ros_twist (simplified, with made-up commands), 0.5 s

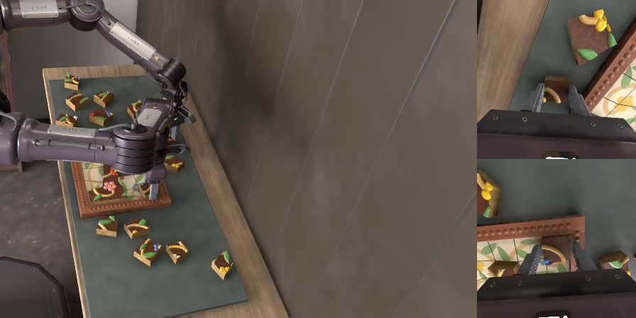R 493 -101 51, 0 0 -100, -7 -100 0, 56. L 608 100 39, 0 0 -100, -95 -32 0, 42. Base. Camera 96 -1156 1245, 40 63 -67, 91 -38 18

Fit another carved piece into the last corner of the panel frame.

right_twist: {linear: {x: -0.019, y: -0.012, z: 0.052}, angular: {x: 0.00, y: 0.00, z: -0.06}}
right_gripper: {position: 0.056}
left_twist: {linear: {x: -0.004, y: 0.001, z: 0.090}, angular: {x: 0.00, y: 0.00, z: 0.08}}
left_gripper: {position: 0.032}
cmd_vel: {linear: {x: 0.000, y: 0.000}, angular: {z: 0.000}}
